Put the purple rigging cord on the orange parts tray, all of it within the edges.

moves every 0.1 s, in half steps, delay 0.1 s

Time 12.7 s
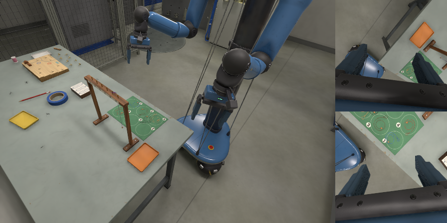C546 R469624462490598482405485473094e539593512 L545617355483598487402485515094e605588418

hold
R500502500 L500502500
R500510500e500512500 L500510500e500512500
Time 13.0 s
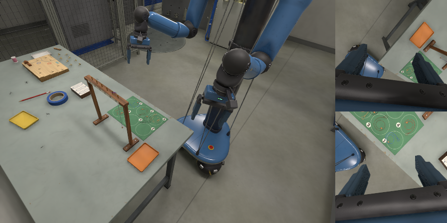C546 R469624462490598482405485473094e539593512 L545617355483598487402485515094e605588418

R500522500e500524500 L502522501e500524500
R500532500e500534500 L502532501e500534500
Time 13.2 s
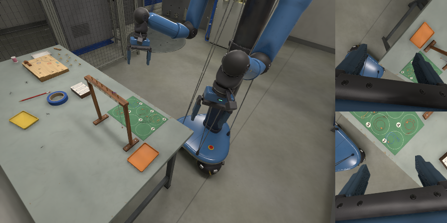C546 R469627462490598482405485473094e539596512 L545619355483598487402485515094e605591418

R500540500e500538500 L500540500e500538500
R500548500e503542503 L500548500e502542501
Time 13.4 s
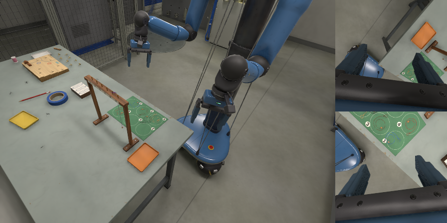C546 R469631462490598482405485473094e539600512 L545624355483598487402485515094e605595418

R500550500e503542503 L500550500e502542501
R500544500e502542501 L500544500e502542501
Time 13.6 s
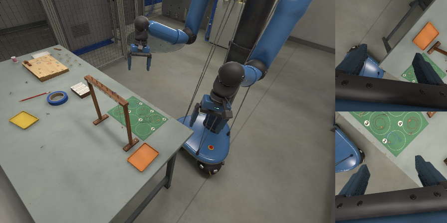C546 R469637462490598482405485473094e539605513 L545630355483598487402485515094e606600418

R502538501e500540500 L500538500e500540500
R502538501e500540500 L500538500e500540500
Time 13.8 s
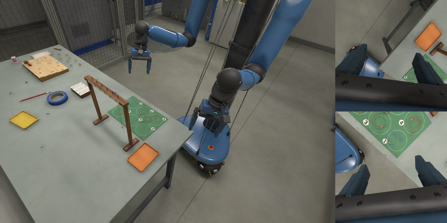C546 R469642462490598482405485473094e539609513 L545634355483598487402485515094e606605418

R500540500e500540500 L500540500e500540500
R500538500e500540500 L500538500e500540500
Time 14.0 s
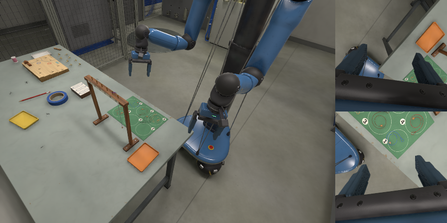C546 R469646462490598482405485473094e539614513 L545639355483598487402485515094e606609418

R500538500e500540500 L500538500e500540500
R500540500e500540500 L500540500e500540500
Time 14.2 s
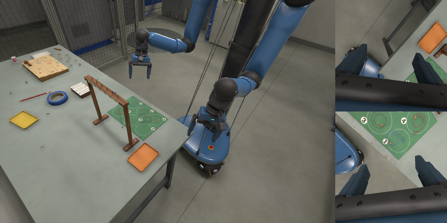C546 R469651462490598482405485473094e539618513 L545643355483598487402485515094e606614418

R500538500e500540500 L500538500e500540500
R500536500e500540500 L500536500e500540500
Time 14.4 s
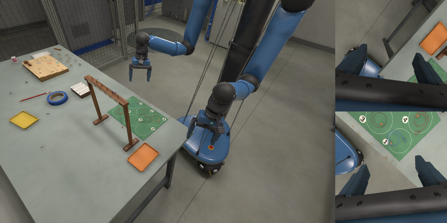C546 R469655462490598482405485473094e539623513 L545648355483598487402485515094e606618418

R500540500e500540500 L500540500e500540500
R500540500e500540500 L500540500e500540500
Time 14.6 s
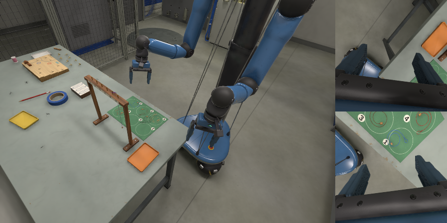C546 R469660462490598482405485473094e539627513 L545652355483598487402485515094e605623418

R500540500e500540500 L502538501e500540500
R500538500e500540500 L500538500e500540500
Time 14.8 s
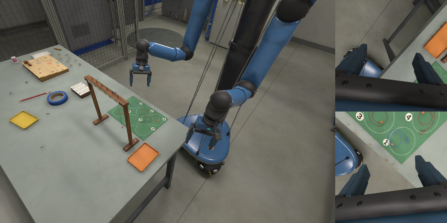C546 R469664462490598482405485473094e539632513 L545657355483598487402485515094e605627418

R502538501e500540500 L500540500e500540500
R500538500e500540500 L500538500e500540500
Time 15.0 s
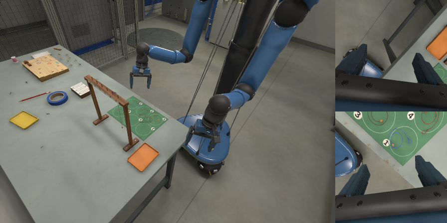C546 R469668462490598482405485473094e539636513 L545661355483598487402485515094e605632418

R500532500e498540499 L500532500e498540499
R500522500e497536497 L500522500e497534497
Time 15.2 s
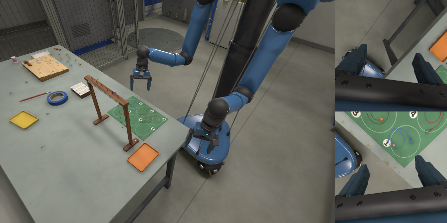C546 R469672462490598482405485473094e539641513 L545665355483598487402485515094e605636418

R500512500e498520499 L500512500e498520499
L502504501
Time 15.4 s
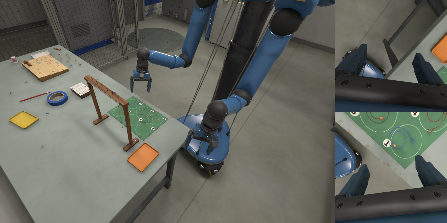C546 R469674462490598482405485473094e539643512 L545667355483598487402485515094e605639418

L502500501
hold
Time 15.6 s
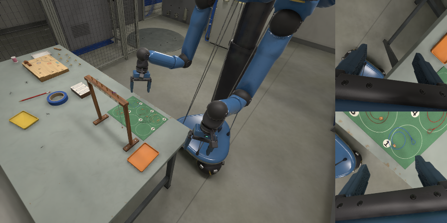C546 R469674462490598482405485473094e539643512 L545666355483598487402485515094e605638418

hold
hold
L484502507496504502500
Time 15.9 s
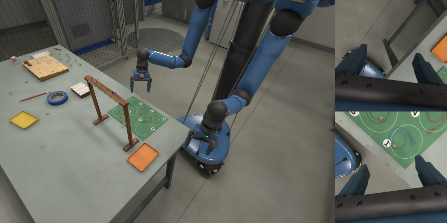C546 R469674462490598482405485473094e539643512 L545667355483598487402485515094e605638418

L465502517492510504492
L442502529485514506500
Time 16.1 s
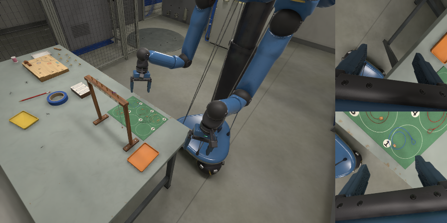C546 R469674462490598482405485473094e539643512 L543667356482597485403484518094e605639419

L422502537479518509485
L410502542478524510500
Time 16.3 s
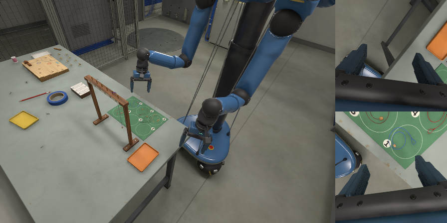C546 R469674462490598482405485473094e539643512 L535667359478596480405483525083e603639422

L405504545475526511494
L402504546474526512500
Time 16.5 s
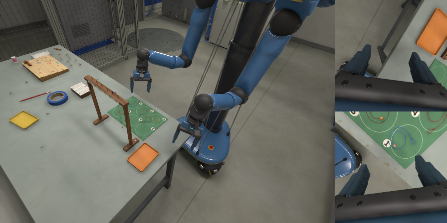C546 R469674462490598482405485473094e539643512 L525668364473593474408483535073e601639425

L401504547474526512493
L401502547474526512500
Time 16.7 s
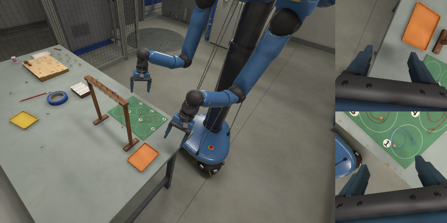C546 R469674462490598482405485473094e539643512 L514668369466588468413483546067e599639427

L401502547474528512493
L401502547473528514500
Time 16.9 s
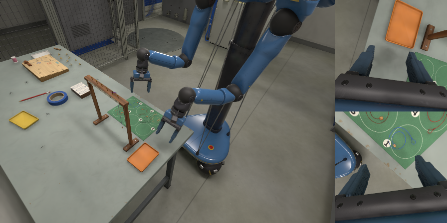C546 R469674462490598482405485473094e539643512 L503669374459584463419485556060e596638429

L402504548473526514494
L402504548474526512500
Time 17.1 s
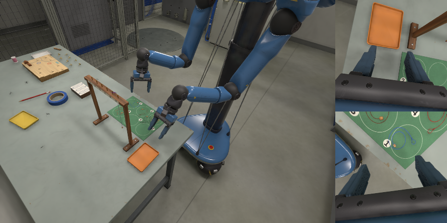C546 R469674462490598482405485473094e539643512 L492669379451577460426488566053e593637431

L403504547474526512494
L410502545475524511500
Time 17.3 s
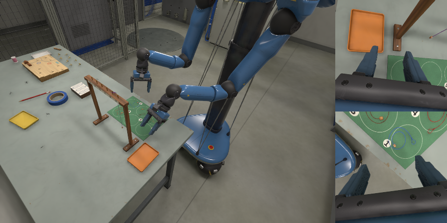C546 R469674462490598482405485473094e539643512 L481670385444571457433492574047e589635432

L421502541479522509500
L440502531485518508500
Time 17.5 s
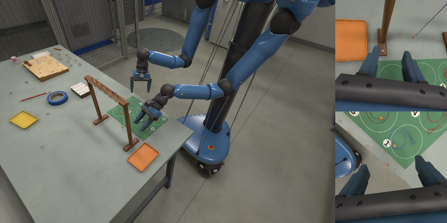C546 R469674462490598482405485473094e539643512 L471670390438565456440497580047e584633433

L461500519491512505500
L481500507
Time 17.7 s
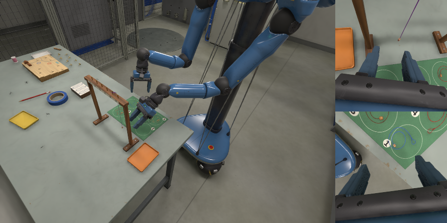C546 R469674462490598482405485473094e539643512 L465671393434562457445500584047e582632434

L496500502499502502497
L500498500499500502497
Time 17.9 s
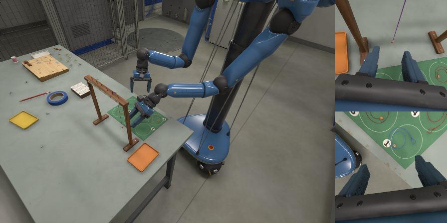C546 R469674462490598482405485473094e539643512 L463671393433561457446500584047e581632434

hold
hold
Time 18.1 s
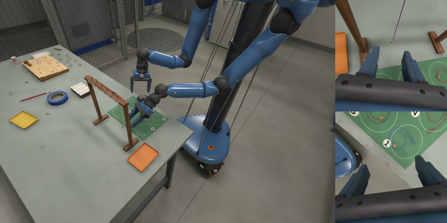C546 R469674462490598482405485473094e539643512 L463670393433560457446500584046e581632434

hold
hold
L491504492500500500494
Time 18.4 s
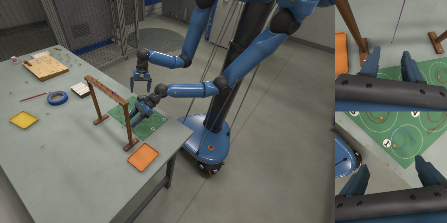C546 R469674462490598482405485473094e539643512 L463670393433560457446500584044e581632434

L476506485500500500484
L465508479
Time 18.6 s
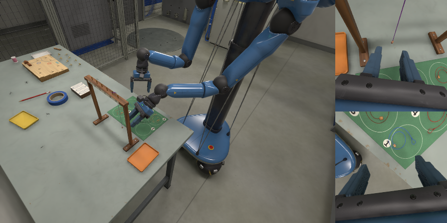C546 R469674462490598482405485473094e539643512 L462671392433560457446500584031e578630433

L462510476500500500494
L469508481
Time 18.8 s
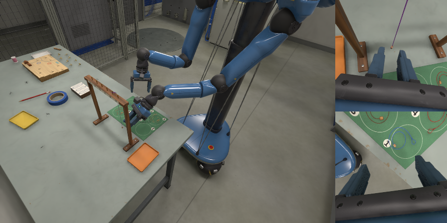C546 R469674462490598482405485473094e539643512 L458672390433560457446500584022e573626431

L476506488
L488502493
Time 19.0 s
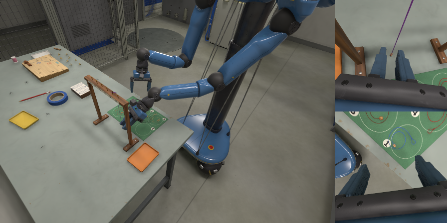C546 R469674462490598482405485473094e539643512 L454673388433560457446500584022e570623430

hold
L502500501
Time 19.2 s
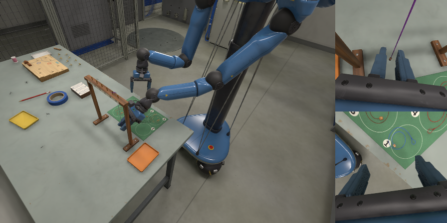C546 R469674462490598482405485473094e539643512 L453673387433560457446500584022e569622430

hold
L500500500500500500497
